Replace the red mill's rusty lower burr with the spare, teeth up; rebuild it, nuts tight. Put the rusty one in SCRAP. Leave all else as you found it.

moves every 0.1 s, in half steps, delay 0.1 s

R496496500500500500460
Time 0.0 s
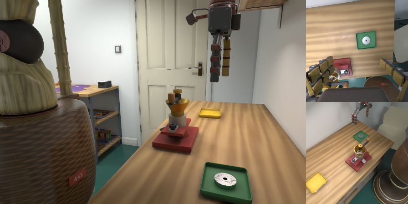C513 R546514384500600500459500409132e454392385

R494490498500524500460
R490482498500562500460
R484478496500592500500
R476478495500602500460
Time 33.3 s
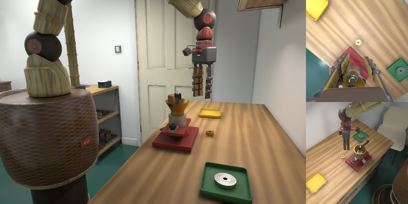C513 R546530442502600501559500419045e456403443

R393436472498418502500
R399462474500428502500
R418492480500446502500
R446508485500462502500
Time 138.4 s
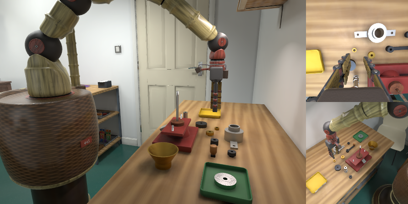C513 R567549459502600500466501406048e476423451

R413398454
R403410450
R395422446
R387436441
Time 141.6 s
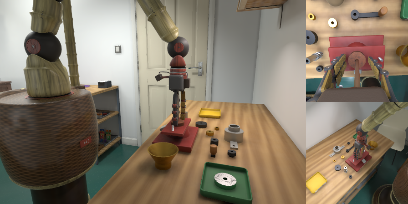C513 R524560437500600500466500406069e457409440

hold
hold
hold
hold
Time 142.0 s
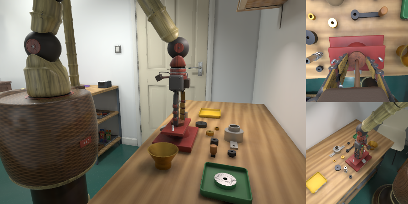C513 R524560437500600500466500406055e457410440

hold
R498488500
R498478500
R498450500
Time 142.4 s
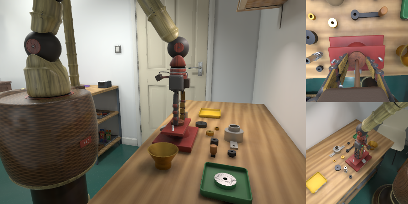C513 R524559437500600500466500406054e457409440

R496422500
R496398500
R498390498
R498388498
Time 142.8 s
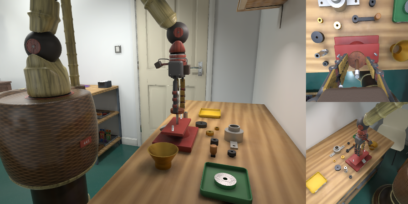C513 R524542437501600500466500406054e447400440

R498388498
R498402500
R500422502
R508452512
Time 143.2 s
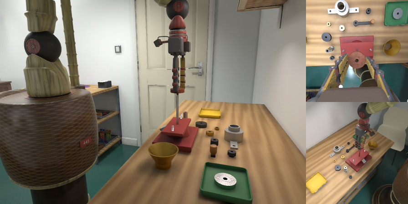C513 R523523437501600500466500406054e438393441

R521474528
R537504557
R554522581
R564536599
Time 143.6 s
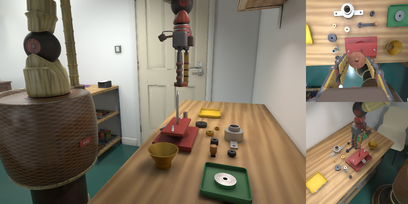C513 R531523447500600500466500406054e444395445

R568542604
R566550603
R566550601
R566552601
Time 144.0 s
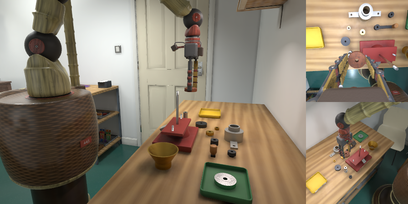C513 R547535471499600499466499406054e458406455

R566554601
R566556601
R566558601
R568558602
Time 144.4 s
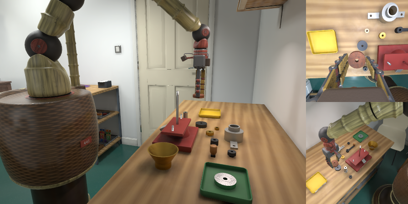C513 R559545490499600499466499406054e472421466

R566558599
R566560597
R564560595
R556558587
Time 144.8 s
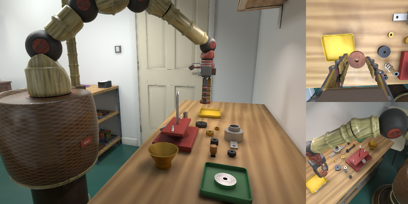C513 R573559510499600499466499406054e484442477

R548550573
R533538551
R519524528
R508508510
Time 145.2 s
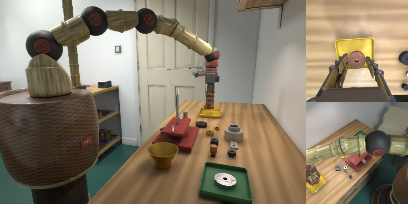C513 R581568522500600500466500406054e489460484

R500498502
hold
hold
hold
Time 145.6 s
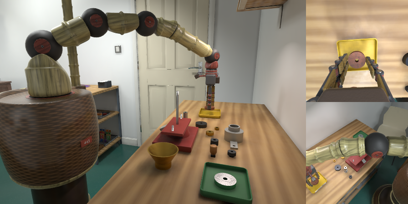C513 R581569522500600500466500406054e489461484

R498506498
R498518498500502498500
R496528498
R496524498
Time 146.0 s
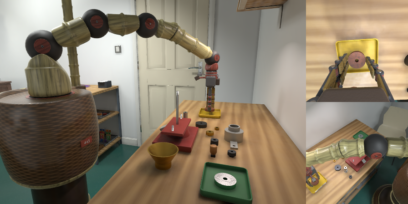C513 R581574522501600500465500406054e490463484

R496518498
R496512498500500500515
R496504498
hold
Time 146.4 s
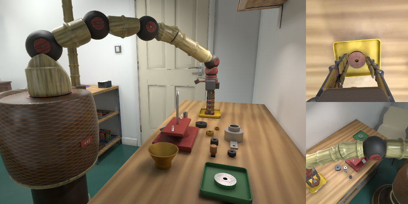C513 R581577522501600500466500406054e490466485

hold
R496498498
hold
hold
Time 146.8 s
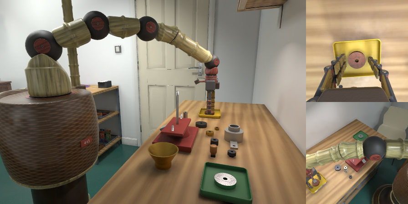C513 R581577522501600500465500406069e490466485

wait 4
R494494498
hold
hold
hold
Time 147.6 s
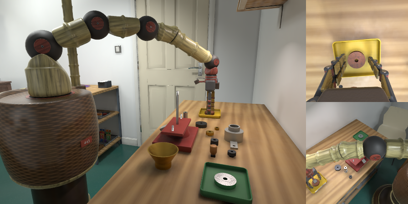C513 R581577522501600500465500406069e490466485

R496490500
R496480500
R496466498
R496456494500500500504
R492460478
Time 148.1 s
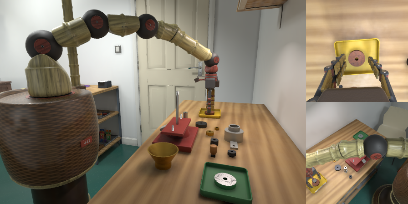C513 R581571522501600500466500406069e489462484

R487472458
R480482424
R474484393
R471482371
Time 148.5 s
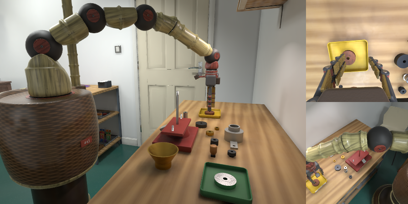C513 R578568508501600500465500406073e488451477

R467486365
R467488365
R467490367
R469490367
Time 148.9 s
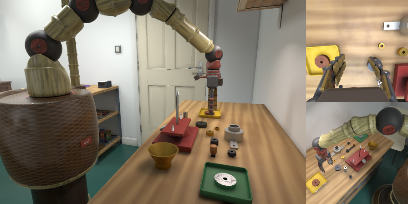C513 R572566481501600501466501406073e484439463

R469492365
R469492363
R467492365
R467492365
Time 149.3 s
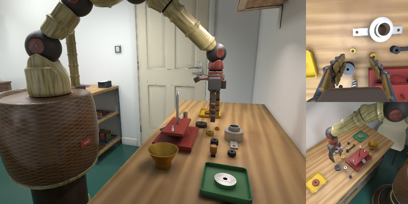C513 R566565454501600501465501406073e481432448

R467494365
R469494365
R469496365
R469496365
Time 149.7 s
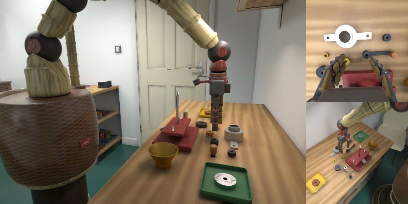C513 R560565423501600500466501406073e478429434

R469496365500500500500
R469494365
R469496365
R471498367
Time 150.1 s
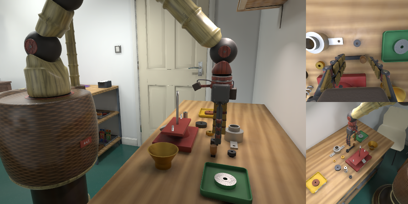C513 R554565399501600501466501406073e475428420

R471500367
R471502373
R471504385
R478504409
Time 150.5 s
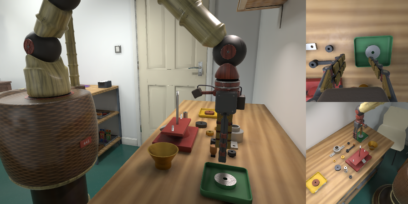C513 R549566373501600501466501406073e473431406

R483506436
R491504466
R496500486
R498498498
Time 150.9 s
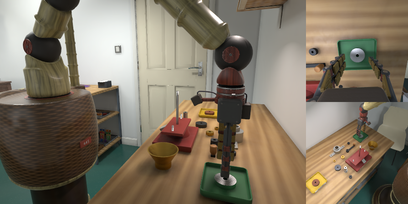C513 R547567364501600501466501406073e472433401

hold
hold
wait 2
R498498500
R500498502
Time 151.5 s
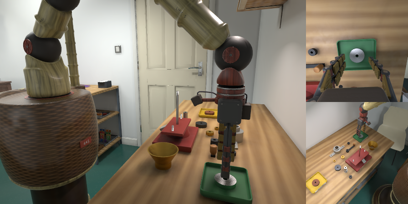C513 R547568364501600500466501406073e472433401

hold
hold
hold
R498514498
R498532498
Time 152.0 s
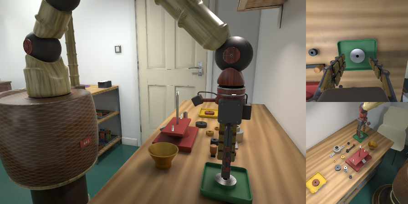C513 R548568364501600500466501406073e472434401

R496544498
R500536498500500500472
R498522500
R498508500
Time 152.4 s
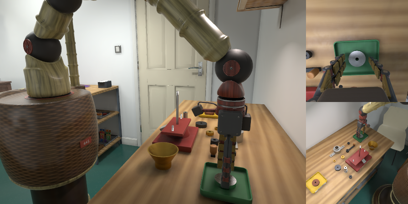C513 R548576364500600501465501406073e475440400

hold
hold
hold
hold
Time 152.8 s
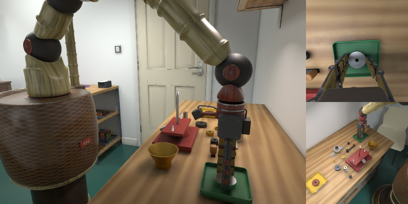C513 R548577364500600500466500406055e475440400

hold
hold
R498494500
R498488500
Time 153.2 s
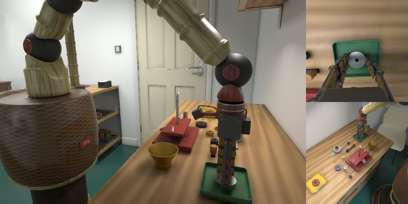C513 R548577364500600500465500406054e475440400

R498464500
R496434502
R492400514
R485382534
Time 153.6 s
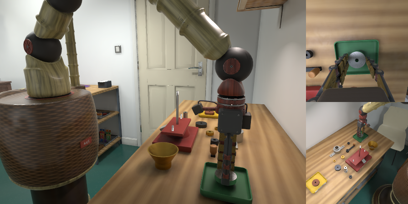C513 R548569364501600500466500406054e471432402

R479380560
R472390581
R466406597
R466414607
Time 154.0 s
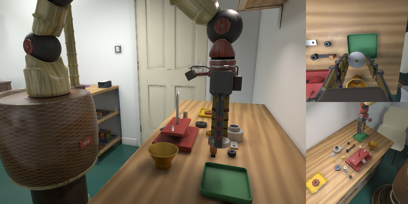C513 R543547377501600500466500406054e462414413

R461424613
R459430615
R457438619
R457442621
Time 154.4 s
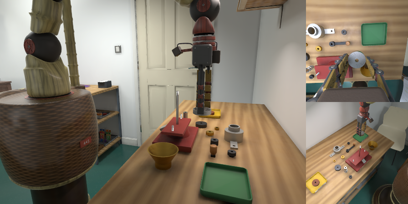C513 R536533400501600499466500406054e450402426

R457448623
R457454621
R462464609
R468476591
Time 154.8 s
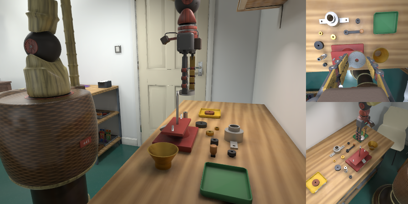C513 R528523424501600500466500406054e440394437

R477490565
R483500542
R490506520
R496508506500500500500
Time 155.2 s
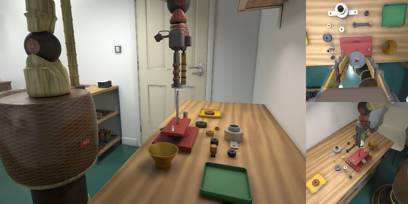C513 R524522436501600500466500406054e437393441

R498504500
hold
hold
hold
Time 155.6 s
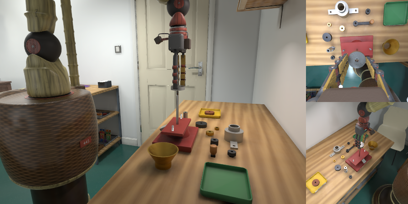C513 R524524437500600500466500406054e438393441

hold
R496498498
R496502498
R496508498
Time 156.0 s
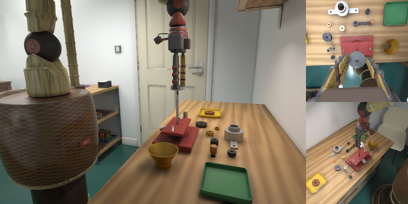C513 R523524437500600500466500406054e438393441

R496514498
R496530498
R496548500
R498572500
